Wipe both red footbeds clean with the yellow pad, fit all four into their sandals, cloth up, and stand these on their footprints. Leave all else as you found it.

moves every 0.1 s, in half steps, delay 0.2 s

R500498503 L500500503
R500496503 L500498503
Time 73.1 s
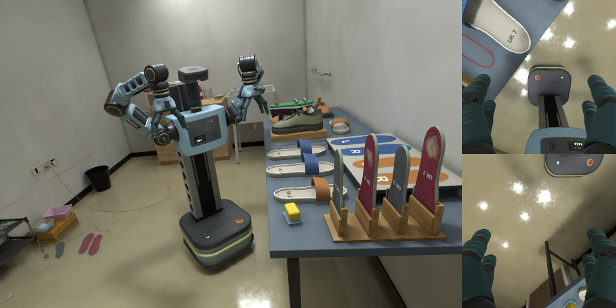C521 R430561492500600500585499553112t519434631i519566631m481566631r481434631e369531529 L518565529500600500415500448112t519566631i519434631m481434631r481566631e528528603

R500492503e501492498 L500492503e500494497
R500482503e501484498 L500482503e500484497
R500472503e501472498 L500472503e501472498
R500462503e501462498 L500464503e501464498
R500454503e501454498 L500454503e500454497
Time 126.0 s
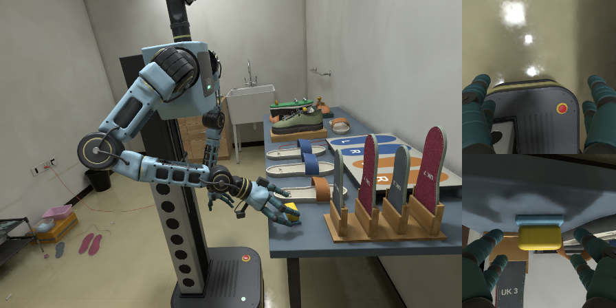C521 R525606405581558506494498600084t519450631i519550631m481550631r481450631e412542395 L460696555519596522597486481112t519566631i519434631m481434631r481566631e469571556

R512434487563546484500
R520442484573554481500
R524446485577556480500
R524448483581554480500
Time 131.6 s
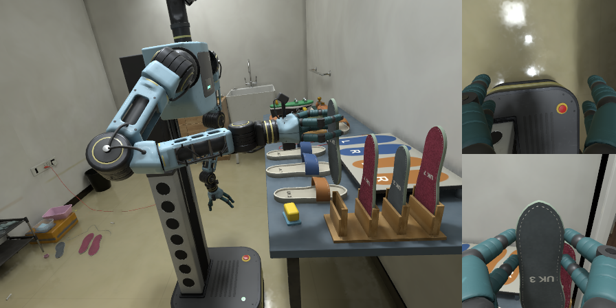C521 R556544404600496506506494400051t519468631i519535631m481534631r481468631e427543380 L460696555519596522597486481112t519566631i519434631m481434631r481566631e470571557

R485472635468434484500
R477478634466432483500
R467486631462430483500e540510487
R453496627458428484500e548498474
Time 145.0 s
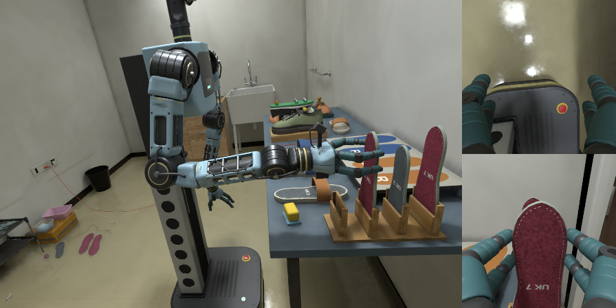C521 R574563386599500489489500401059t518463631i519539631m481539631r481463631e445569411 L460696555518596522597486481112t519566631i519434631m481434631r481566631e469571556

R496378503498496500500
R489386521496488499500
R477402550492476499500
R467422582486460496500
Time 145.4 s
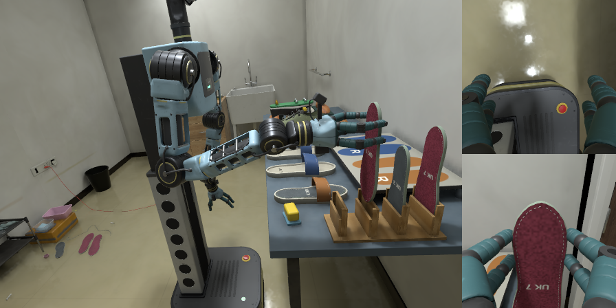C521 R573541388600501493493499400059t518463631i519539631m481539631r481463631e452571415 L460696555518596522597486481112t519566631i519434631m481434631r481566631e469571556

R457436613482446496500
R451448633478436495500
R448454640476432497500
R448462640474430497500
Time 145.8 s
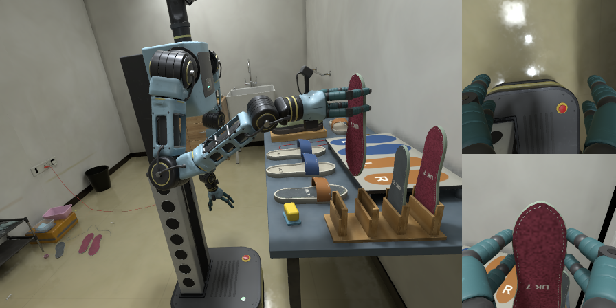C521 R567531404598499518518490402059t518463631i519539631m481539631r481463631e446567403 L460696555518596522597486481112t519566631i519434631m481434631r481566631e469571556

R448472636470428496500
R449480633467426494500
R447486628461426491500
R443492626457424490500e562462439
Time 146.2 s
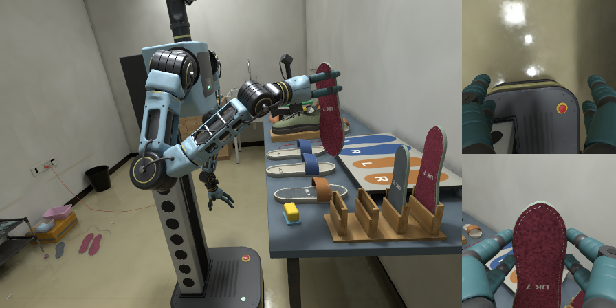C521 R558526428584504555554474420059t518463631i519539631m481539631r481463631e445558387 L460696555519596522597486481112t519566631i519434631m481434631r481566631e469571556

R437498625453424488500e577464447
R430512620449424487500e587464455
R427526616445426487500e592464461
R421546609443428487500
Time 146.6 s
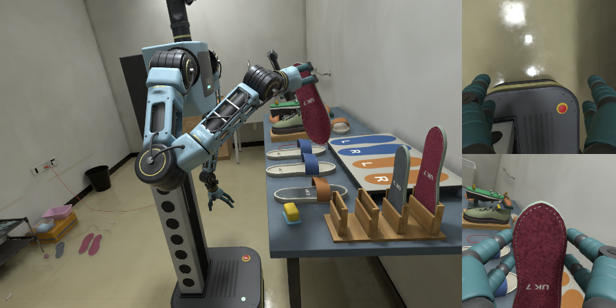C521 R547525450554518582578453459059t518463631i519539631m481539631r481463631e457552377 L460696555518596522597486481112t519566631i519434631m481434631r481566631e469571556

R418564604442428484500
R415584598440428484500
R412598589438430484500
R407608581435430486500
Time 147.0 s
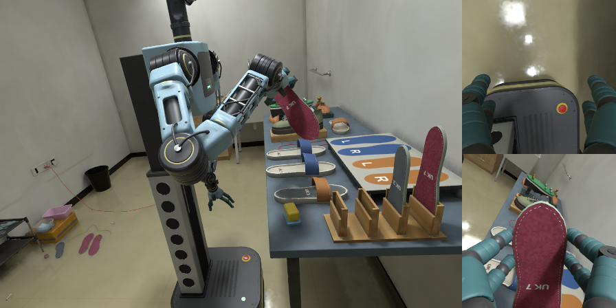C521 R533536468521544587580441511059t518463631i519539631m481539631r481463631e472548375 L460696555518596522597486481112t519566631i519434631m481434631r481566631e469571556

R398614572431430485500
R398618559429430487500
R403620548425430486500
R416624542423432488500
